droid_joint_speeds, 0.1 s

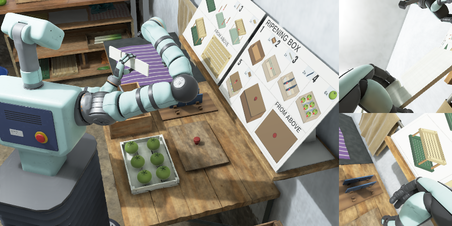R joints 35 110 1 122 127 -112 110, 393 -393 375, -3 6 -100, 82 -58 -6, 24, tips 13 21 104, 18 57 105, 3 58 105. L joints 60 2 -65 74 -77 -68 149, 514 -198 287, 81 -58 12, 5 -13 -99, 36, tips 13 -9 104, 17 -61 105, 3 -56 105. Torso joints 248. Base. Camera -846 -709 1149, 75 19 -63, 24 -97 0

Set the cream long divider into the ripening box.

[1.12, -0.41, -1.02, 0.15, 0.00, 0.00, 0.24, 0.71, 0.000, 0.000, 0.000, 0.000, 0.000, 0.000, 0.000, 0.000, 0.000, -0.02, -0.01, -0.01, -0.03, -0.02, -0.02, 0.04, 0.73, 0.000, 0.000, 0.000, 0.000, 0.000, 0.000, 0.000, 0.000, 0.000, 0.009, 0.000, 0.000, 0.00]
